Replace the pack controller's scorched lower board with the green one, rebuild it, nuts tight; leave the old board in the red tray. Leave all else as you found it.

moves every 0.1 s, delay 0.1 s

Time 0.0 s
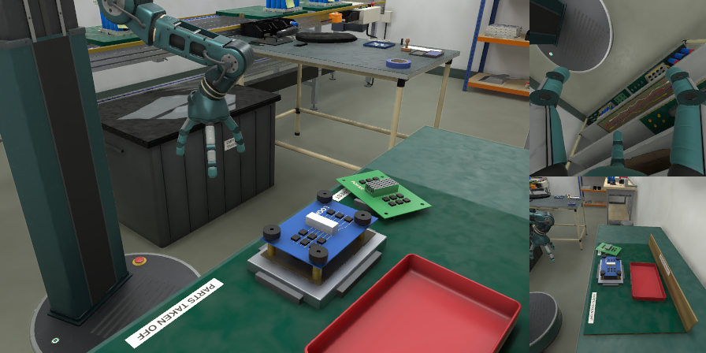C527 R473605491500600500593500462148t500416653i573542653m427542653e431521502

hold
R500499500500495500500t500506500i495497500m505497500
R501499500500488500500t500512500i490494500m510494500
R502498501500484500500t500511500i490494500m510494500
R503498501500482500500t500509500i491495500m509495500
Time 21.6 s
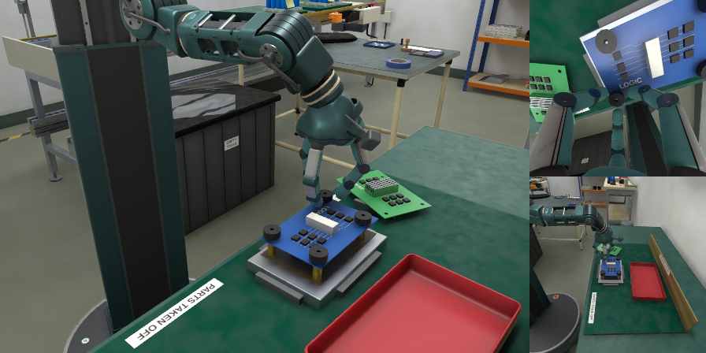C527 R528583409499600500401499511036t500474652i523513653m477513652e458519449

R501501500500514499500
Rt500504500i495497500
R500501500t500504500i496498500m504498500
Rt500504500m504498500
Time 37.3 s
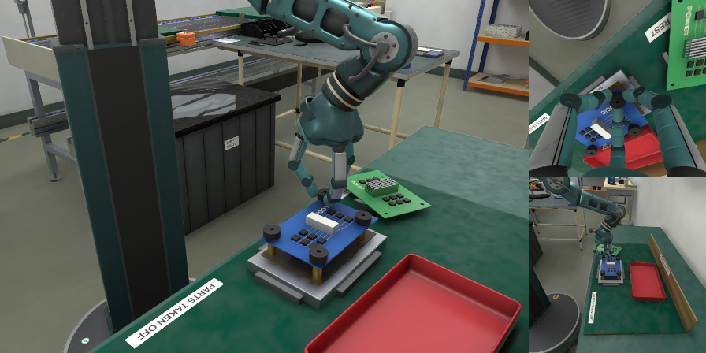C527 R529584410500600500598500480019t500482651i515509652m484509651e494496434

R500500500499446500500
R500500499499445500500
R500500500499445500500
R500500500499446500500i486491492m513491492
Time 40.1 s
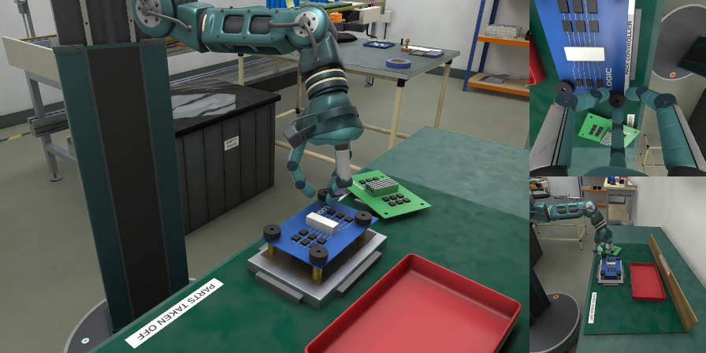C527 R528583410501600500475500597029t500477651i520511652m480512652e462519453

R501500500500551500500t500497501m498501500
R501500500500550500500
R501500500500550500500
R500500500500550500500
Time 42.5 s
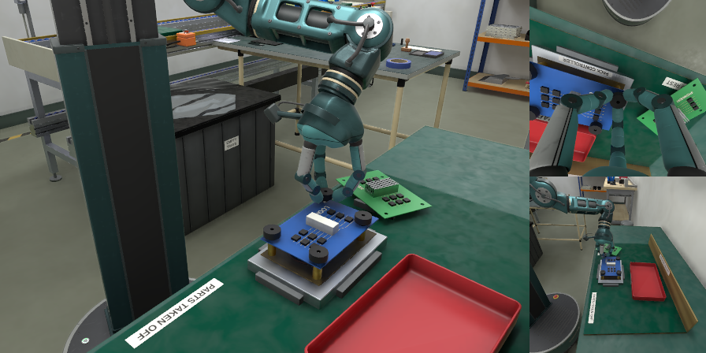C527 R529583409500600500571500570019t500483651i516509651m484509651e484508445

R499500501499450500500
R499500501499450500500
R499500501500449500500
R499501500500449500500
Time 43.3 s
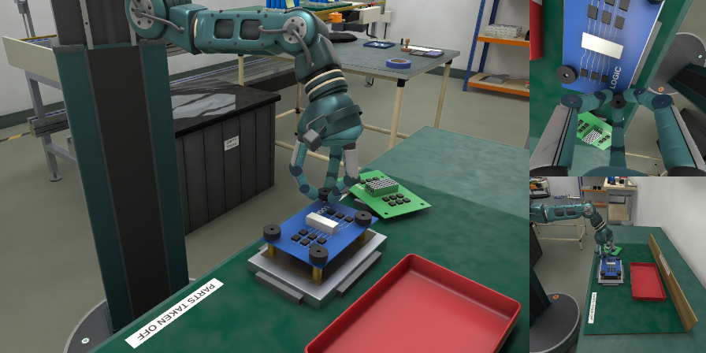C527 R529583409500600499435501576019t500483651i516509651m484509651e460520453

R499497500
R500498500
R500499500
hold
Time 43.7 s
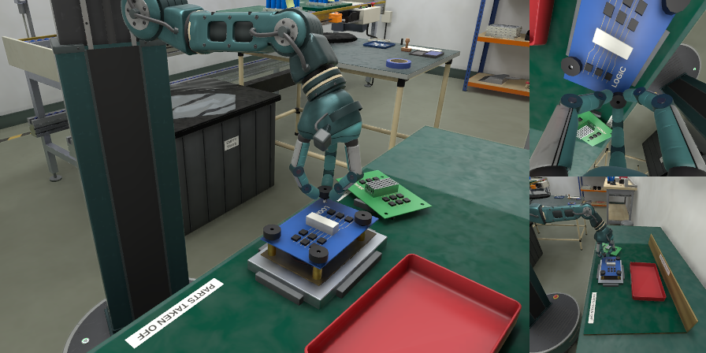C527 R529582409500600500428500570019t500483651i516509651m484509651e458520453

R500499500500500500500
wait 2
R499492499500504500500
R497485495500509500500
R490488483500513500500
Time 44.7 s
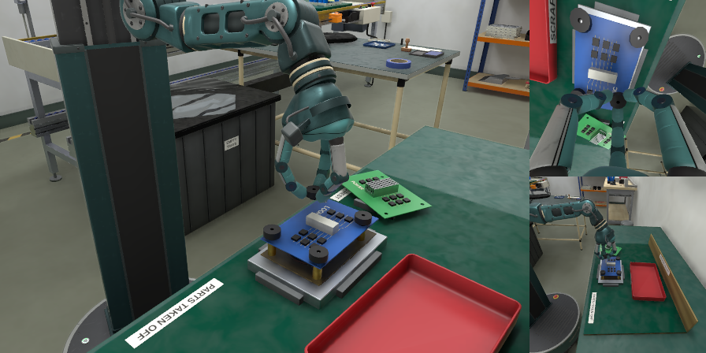C527 R522577397501600500448501585019t500483651i516509651m484509651e458520450

R476500456500517500500
R476500457499517500500
R476500457499517500500
R477501460500517500500
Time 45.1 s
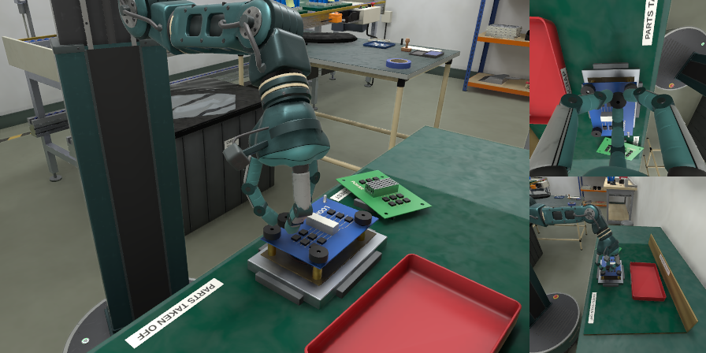C527 R510577378501600500472500596019t500483651i516509651m484509651e459518442

R480505465500517501500
R486516475499517501500
R492527484499517500500
R496532493499517500500
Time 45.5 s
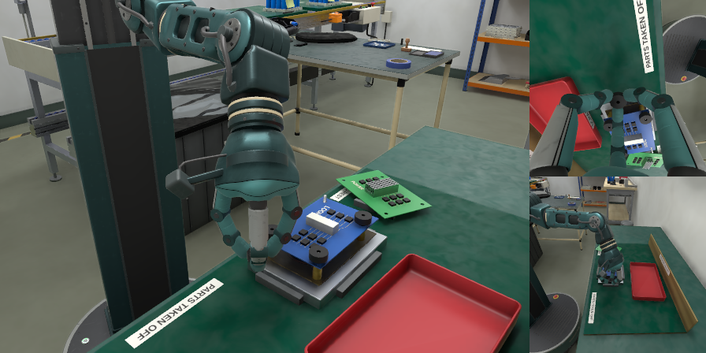C527 R502579364500600500495500600019t500483651i516509651m484509651e462514433

R499530498499517500500
R501523501500517500500
R501515501500516500500
R500508500500510500500
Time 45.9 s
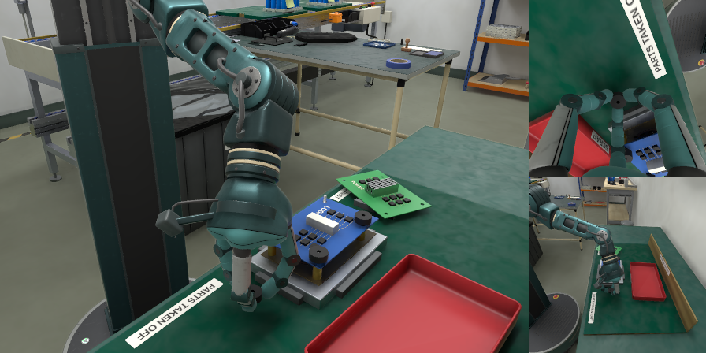C527 R501593361500600500524500597019t500483651i516509651m484509651e468509426

hold
hold
hold
hold
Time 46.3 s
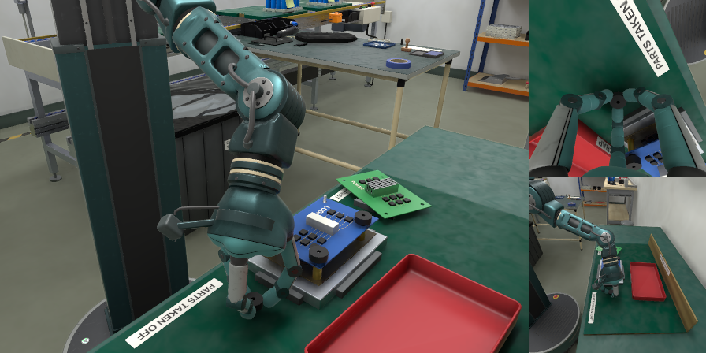C527 R501595361501600500532500595019t500483651i516509651m484509651e470506423

Ri486491492m514492492
R500501500
R500504501
R500505500
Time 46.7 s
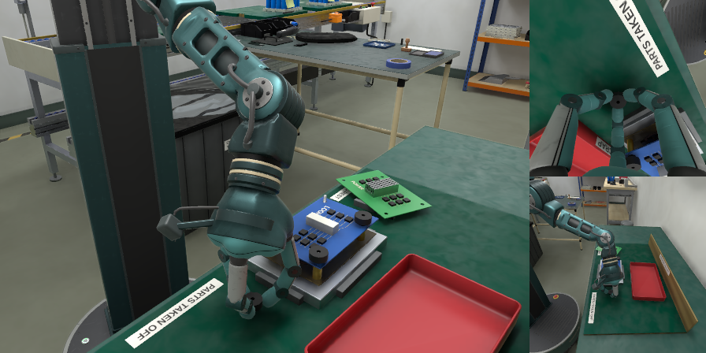C527 R501596361500600500532500595019t500483651i516509651m484509651e470506423

R500504500t500510496i486491493
R500503500t500505498i493495497m507496497
Rt500500499i499500500m501500500
Rt500499500i501500500m499500500
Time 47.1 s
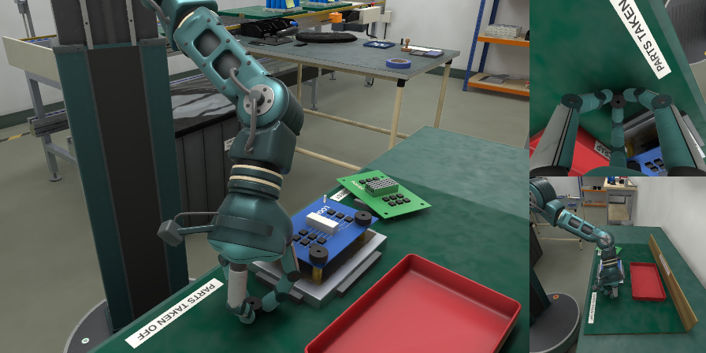C527 R501597361500600500532500595020t500483651i516509652m484509651e471505422

R500501500t500499500i501501500m499501500
Ri499500499m500500499
R500500500i500500499
Rt500494500i504503500m496502500
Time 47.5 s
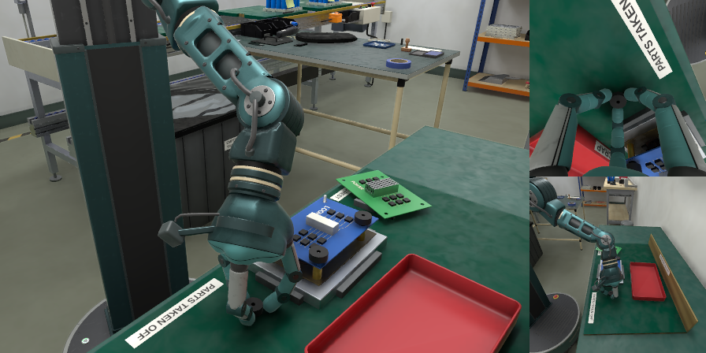C527 R501598361501600500532500595023t500481652i517510652m482510651e472505422

Rt500492500i506503500m494504500
Rt500493501m494503501
Rt500497501m497501501
hold
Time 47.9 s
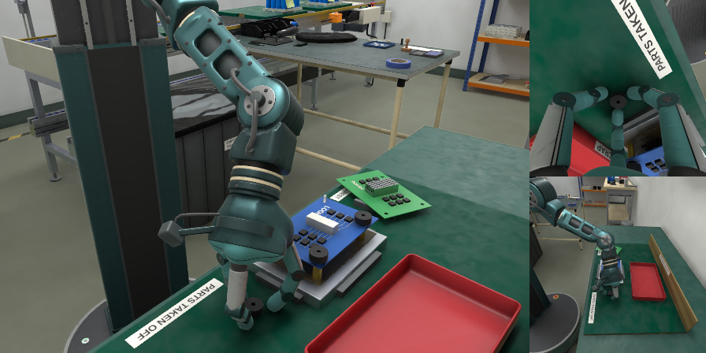C527 R501598361500600500532500595036t500473652i522513652m477513652e472505422

hold
R500492500500502500500i500500501
R500483500500504500500
R500477500500510500500
R500474501500515500500
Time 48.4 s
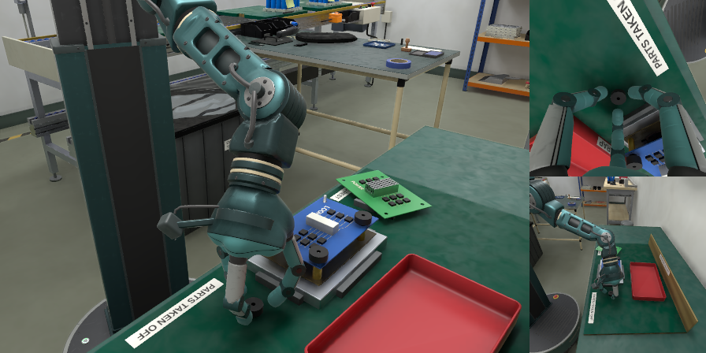C527 R501595361500600500534500594037t500473653i523513652m477513652e470507424

R501473501500517500500
R501475504500518501500
R504480514500518500500
R507486525501518500500
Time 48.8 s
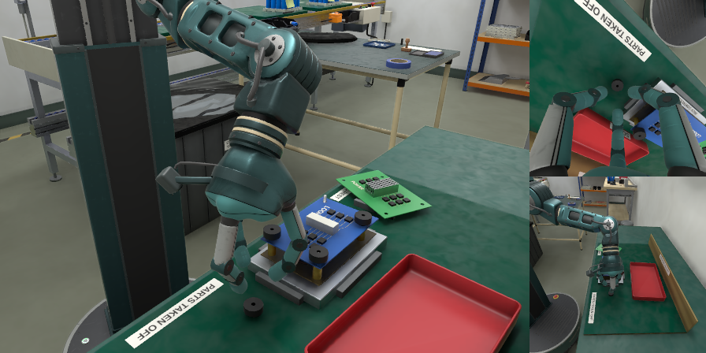C527 R501584361501600499554500584037t500473653i523513653m477513652e470508426

R508494532501518500500
R509499534500518500500
R508502532501517501500
R507502525501517501500
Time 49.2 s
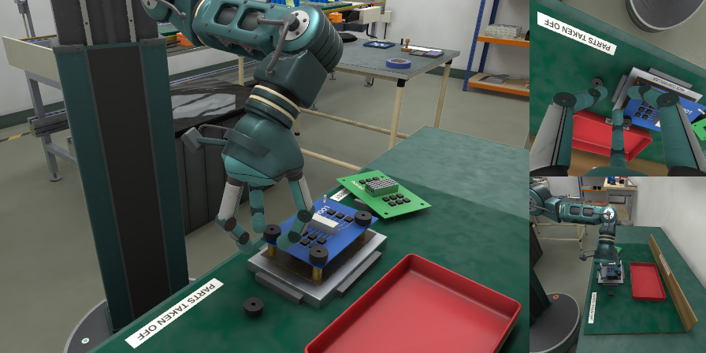C527 R504579375501600499578500563037t500473653i523513653m477513652e471510432

R505502518501518500500
R504501511501517500500
R502500505501510500500
hold
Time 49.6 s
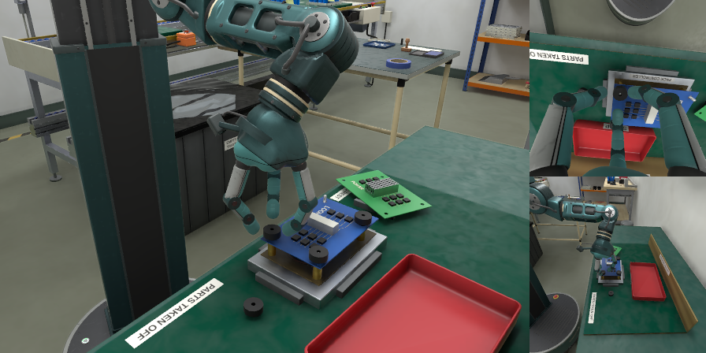C527 R507580383500600499590500543037t500473653i523513653m477513652e474509433

R500500501
hold
hold
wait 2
R499504501
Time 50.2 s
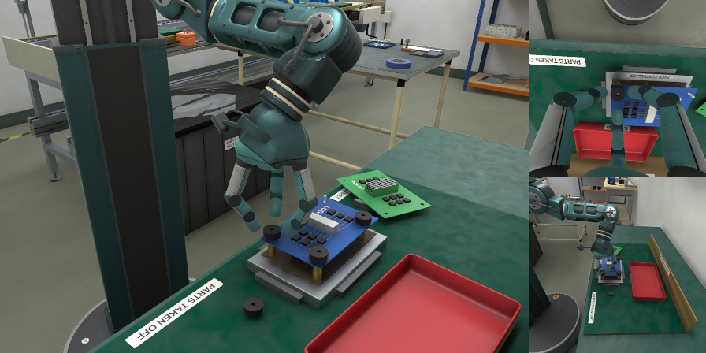C527 R507580384500600500592500538037t500473653i523513653m477513652e475509433

R499509501
R499510501
R500507500t500503500i497498500m502499500
R500504500t500505500i495497500m504498500
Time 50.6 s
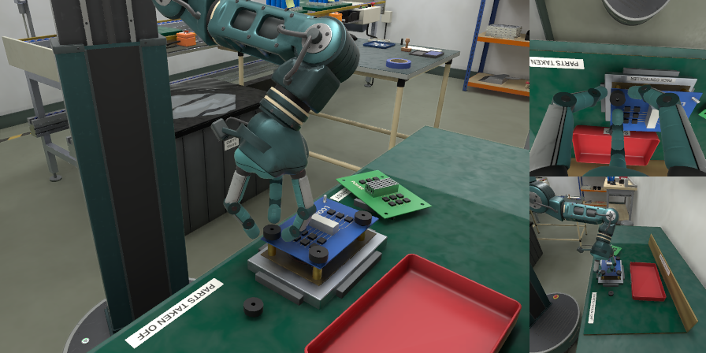C527 R507583384500600500592500538037t500473653i523513653m477513652e475509433

R501502500t500505500
Rt500505500i495497500m504498500
R500500500t500505500i495497500m504498500
Rt500505500m504498500
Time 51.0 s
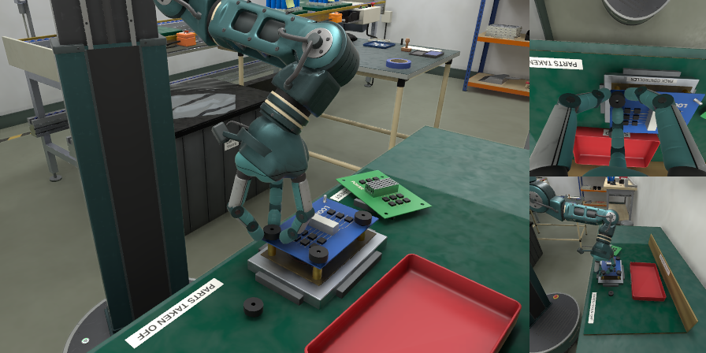C527 R507584384500600500592500538025t500479653i518510653m481511652e475509432

Rt500501500m504498500
Rt500509495i488493493m511494494
Rt500517490i478487485m521488487
Rt500519490i476486484m522487486
Rt500520490i476486484m523487485
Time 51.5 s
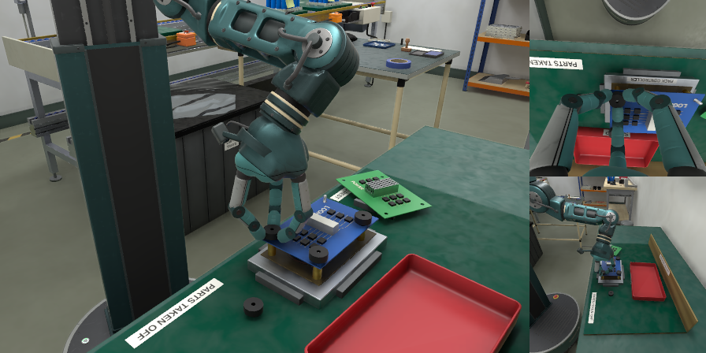C527 R507584384500600500592500538020t500482652i515509653m484509652e475509432

Rt500523487i472484480m527485481
Rt500524486i471483479m528484480
hold
R499499499500497500500
R500499499500477500500
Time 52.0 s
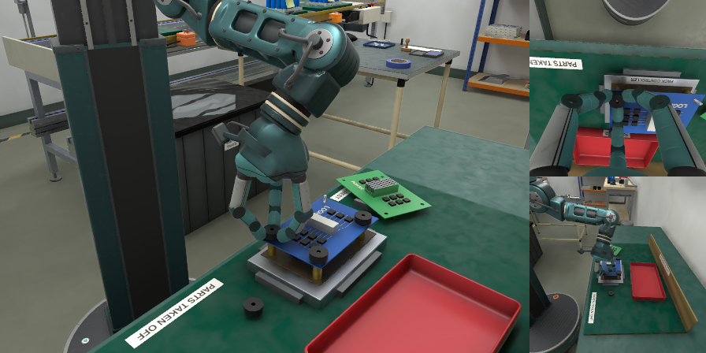C527 R507584384500600500592500539018t500482652i514508652m485509651e475509432

R500499500499456499500
R500499500499447499500
R500499500499446500500
R500499500500446500500
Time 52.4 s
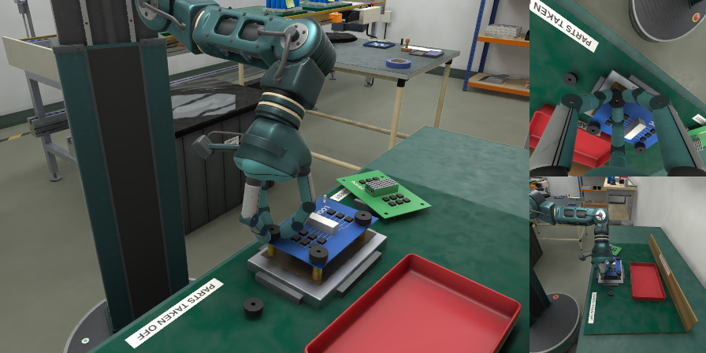C527 R507584384500600500550500587018t500482652i514508652m485509651e467515440

R500499500500446500500t500519490i478487485m521487486
R500499500499448499500t500507497i492495496m508495496
R500499500499452499500t500499500i501500500m499500500
R500498499499468500500t500499500
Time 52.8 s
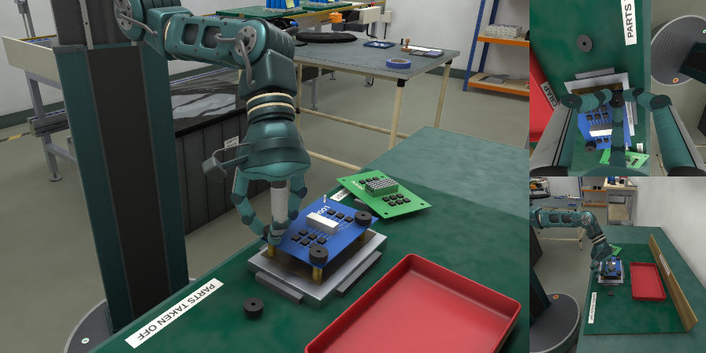C527 R507584384500600500474500596019t500481652i515508652m484509652e456520447

R500497500500489500500t500498500i501501500m499501500
R500497500500514500500i501501499m499501499
R500499500500535500500t500495499i505503499m495503499
R500500501500546500500t500495500i506503500m494503500
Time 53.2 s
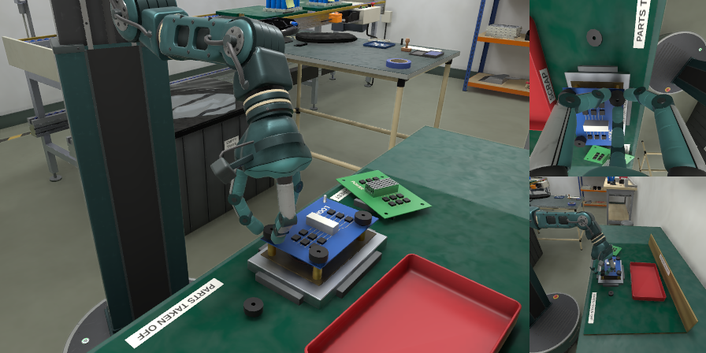C527 R507583384500600500471500596024t500479652i517510652m482510652e455520448

R500500500500549500500m496502501
R500500499500550500500m498501501
R501500499500549500500
R501500500500549500500
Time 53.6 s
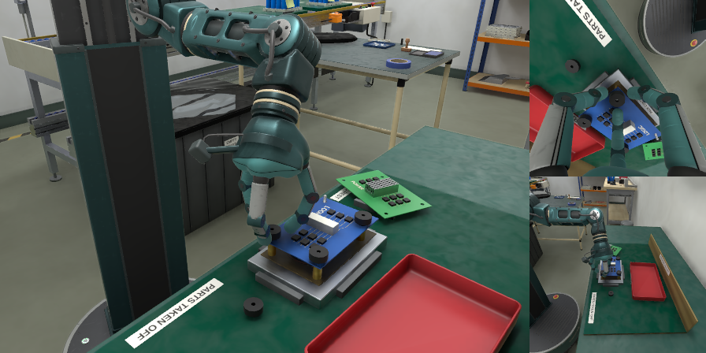C527 R507583384501600500544500590035t500474652i522513652m477513652e463517443

R501500500501549500500t500499500
R500500500501549500500
R500499500501549500500
R500499500500548500500
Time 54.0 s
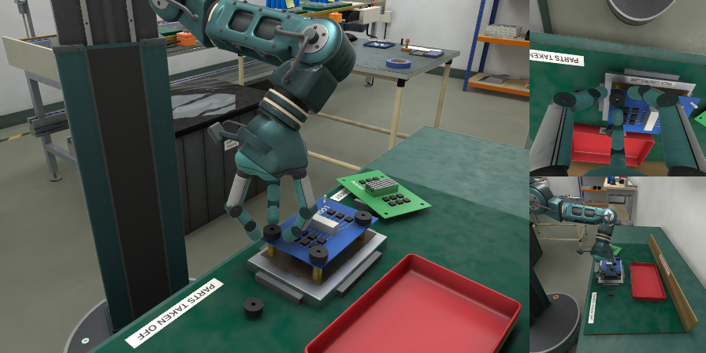C527 R507583384501600500593499537036t500474652i522513652m477513652e474510434

R500500499500548500500
R500500499501549500500
R500499499501549500500
R499499499500548500500
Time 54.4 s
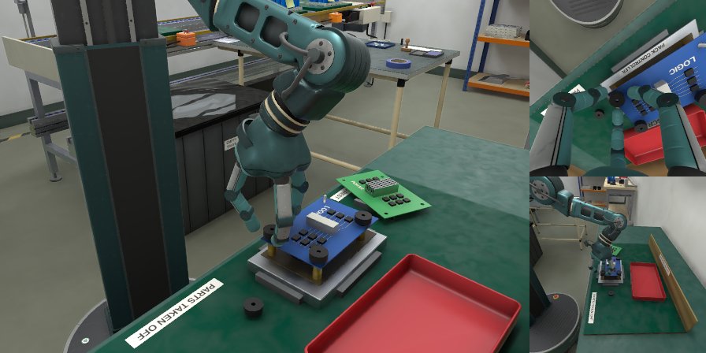C527 R507583384501600500593499464036t500473652i522513652m477513652e480500423

R499500500500548500500i499500500
R499500500501534500500t500504500i496498500m504498500
R500501500501514500500
R500502500500503500500t500504500i496498500m504498500
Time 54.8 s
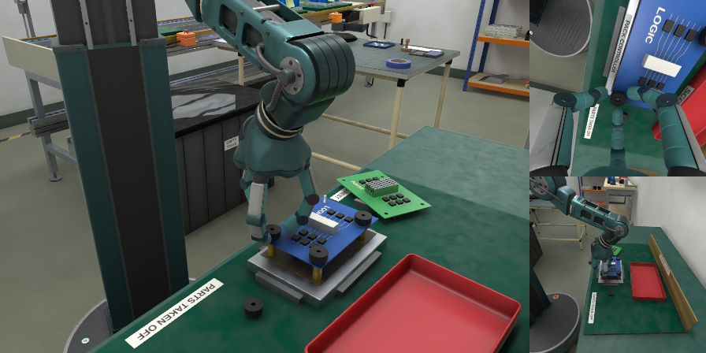C527 R507583384500600500558500419032t500475652i521512652m479512652e480495415

Rt500504500i496498500m504498500
Rt500504500m504498500
Rt500501500i497499499m502499499
R500499500500499500500t500507497i489494495m510494495
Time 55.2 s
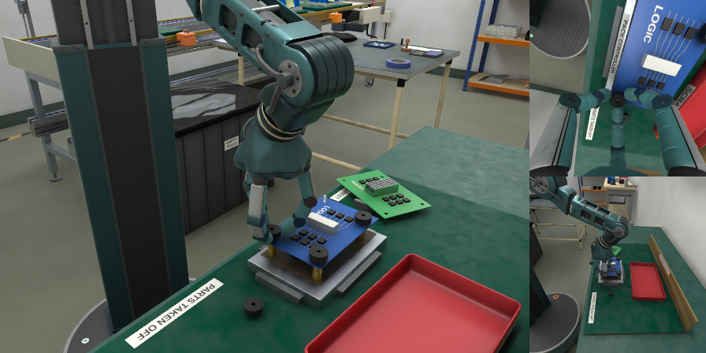C527 R507584384500600500558500418023t500480652i517510653m483510653e480495414

R500500500500485500500t500509496i486492493m513492493
R500500500500465500500t500510496i486492493
R500499500500453500500m512493494
R500499500499451500500
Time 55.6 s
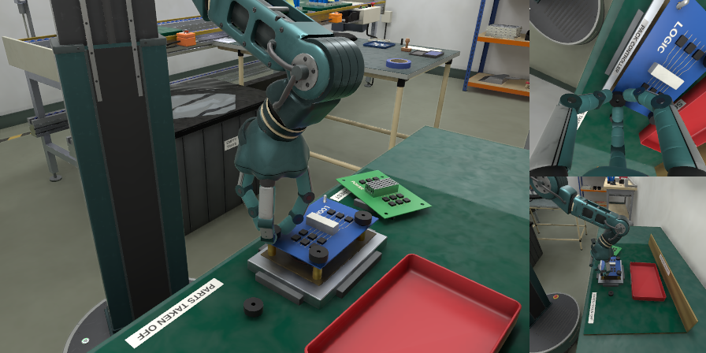C527 R507584384500600500582500443020t500482651i516509652m484509651e482495416

R500500500499451500500t500508496
R500500500500451500500
R500500500500451500500
R500500500499451500500
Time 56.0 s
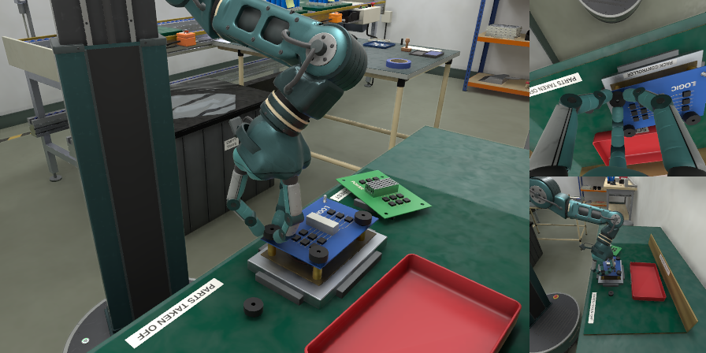C527 R507584384501600500600499505019t500482651i516509652m484509652e479504427

R500500500499451500500
R500500500500451500500
R500500500500451500500
R500500500499450500500
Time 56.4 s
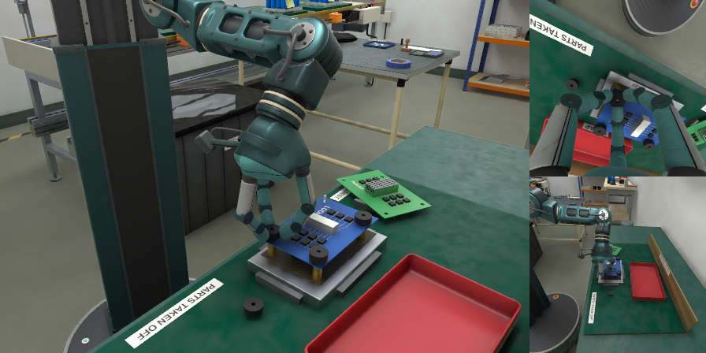C527 R507584384500600501563499578019t500482651i516509652m484509651e469513438

R500500501499450500500
R500500501500451500500t500507497i488493494m511494495
R500500501500452500500t500503499i494497498m505497498
R500500501500453499500t500500499i501500500m499500500
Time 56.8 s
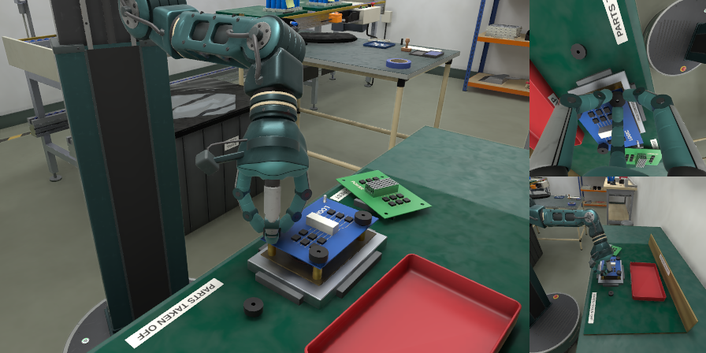C527 R507584384500600500493500600020t500482651i516509652m484509652e459519446

R500499500500466499500t500499500
R500499500t500499500i501501500m498501500
R500499501500512500500t500498500i501501500m498501500
R500499501500534500500t500496500i503502500m497502500
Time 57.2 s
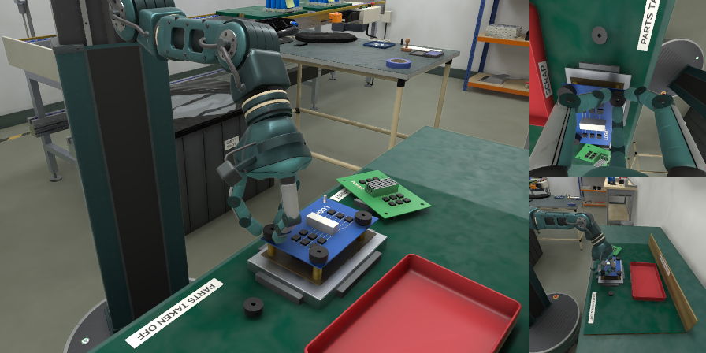C527 R507583384500600500458500591024t500480652i518510653m483510652e454520448

R500500500500547500500t500495500i505503499m496502500
R500500499500552500500i504503500m496502501
R501500499500554500500t500498501
R501500500500554500500m498501500
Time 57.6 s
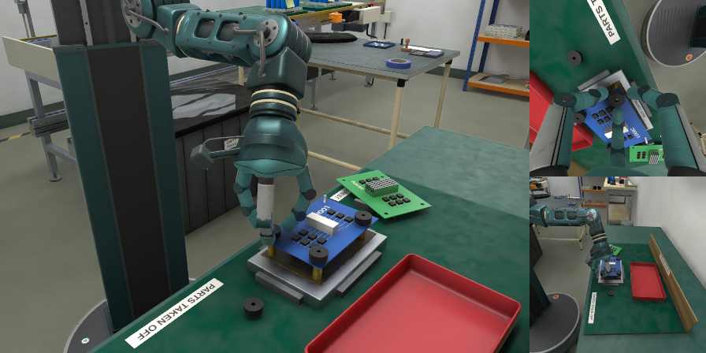C527 R507583384501600500527500596034t500475652i522513652m479512652e460518445

R501500500500554501500t500499501
R501499500501553501500
R500499499501554500500
R500500499500554500500
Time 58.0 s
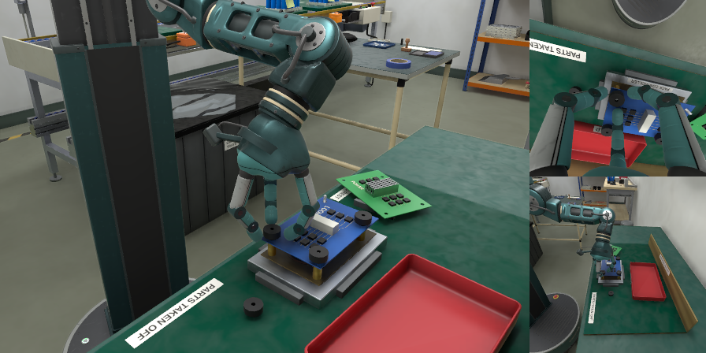C527 R507583384500600500589500546035t500474653i522513653m477513652e472511436

R500500499500554500500
R500499499501554500500
R499499500501554500500
R499500500500553500500
